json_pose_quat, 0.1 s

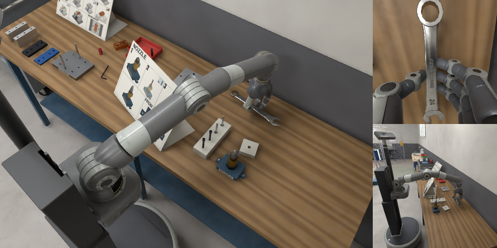R 811 -140 54, 4 0 -100, 100 -8 4, 19, tips 0 -29 176, 30 11 176, 0 13 178, -30 15 178. Base. Camera -120 -546 1237, 43 39 -81, 68 -73 1
{"arm": {"position": [0.811, -0.140, 0.054], "rotation": [0.014, 0.735, 0.678, 0.017], "gripper": 0.019, "thumb": [0.000, -0.029, 0.176], "index": [0.030, 0.011, 0.176], "middle": [0.000, 0.013, 0.178], "ring": [-0.030, 0.015, 0.178]}, "base": [0.000, 0.000, 0.000]}

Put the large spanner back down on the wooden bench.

{"arm": {"position": [0.811, -0.141, 0.049], "rotation": [0.018, 0.732, 0.681, 0.018], "gripper": 0.004, "thumb": [0.000, 0.000, 0.164], "index": [0.030, -0.003, 0.170], "middle": [0.000, -0.001, 0.171], "ring": [-0.030, 0.001, 0.172]}}
